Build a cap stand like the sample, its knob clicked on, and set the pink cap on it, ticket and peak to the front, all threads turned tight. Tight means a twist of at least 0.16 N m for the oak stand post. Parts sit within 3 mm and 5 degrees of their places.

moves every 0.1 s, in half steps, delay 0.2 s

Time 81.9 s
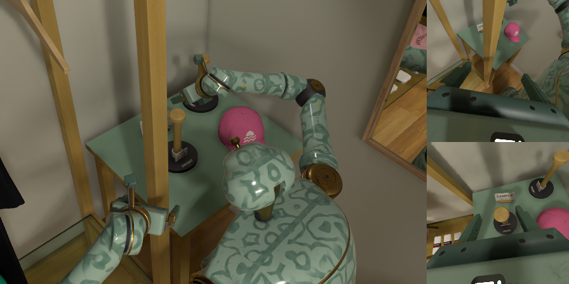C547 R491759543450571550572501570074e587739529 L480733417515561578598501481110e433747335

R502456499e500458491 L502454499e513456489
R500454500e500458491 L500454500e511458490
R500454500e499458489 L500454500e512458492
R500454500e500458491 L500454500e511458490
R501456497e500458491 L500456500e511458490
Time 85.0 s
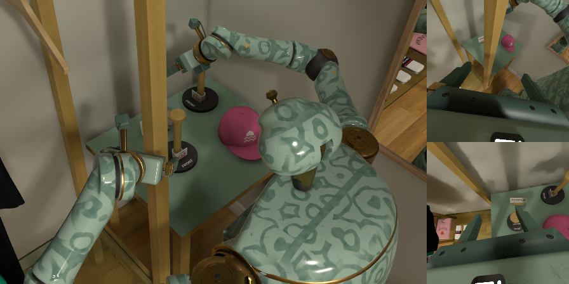C547 R484731536439572534559513579074e588707521 L479694418515562577598500481110e442707328

R470540430469476527500e518542500
R471530427464478531500e517544498
R476522429460482536500e521548496
R480512434455488540500e524548495
R488502444453494544500e528548493
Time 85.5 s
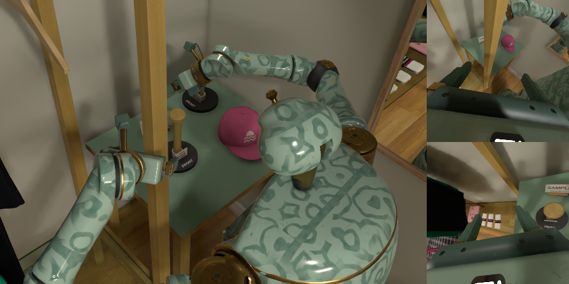C547 R476741519420560501535546582074e591718521 L479694418515562577598500481110e442707328

R495496458451500545500e529550490
R502490477448508544500e532548488
R513486498446518545500e534546488
R521490521447526542500e537546484
R532498542448534539500e536544482
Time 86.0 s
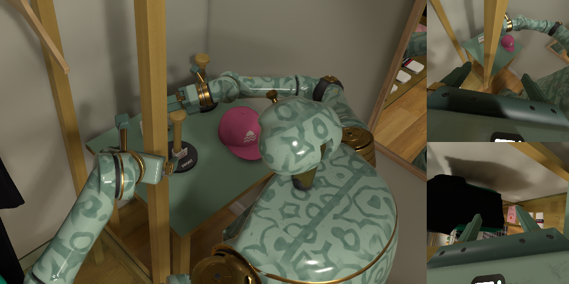C547 R473742506404521480508584553074e598730519 L479694418515562577598500481110e442707328

R544508561451542536500e538540481
R555524575453548530500e537538479
R567540585456554524500e539532479
R581556587460558518500e539528479
R594570585465562511500e539526479
